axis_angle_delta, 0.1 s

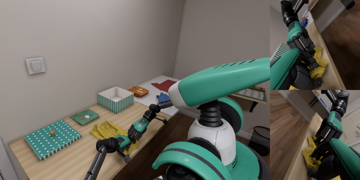R 436 -53 20, 18 21 -96, 3 97 22, 28, tips 15 26 124, 21 68 126, 4 69 126, -13 69 121, -28 70 109. L 435 57 20, 18 -21 -96, -3 98 -21, 28, tips 14 -26 124, 21 -68 125, 4 -69 125, -13 -68 122, -28 -71 109. Base. Camera 53 498 648, 55 -73 -41, -79 -61 5

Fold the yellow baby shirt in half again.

right position: 0.0 0.0 -0.3; rotation: 0.69 0.70 0.18 0.1; gripper: 2.9; thumb: 0.0 -0.1 0.0; index: 0.0 0.1 -0.1; middle: 0.0 0.0 0.0; little: 0.0 0.0 0.0
left position: 0.0 0.0 -0.3; rotation: -0.55 0.81 -0.19 0.2; gripper: 2.8; thumb: 0.1 0.1 0.1; index: 0.0 0.0 0.0; middle: 0.0 0.1 0.0; ring: 0.0 0.0 0.0; little: 0.0 0.0 0.0
base: 0.0 0.0 0.0
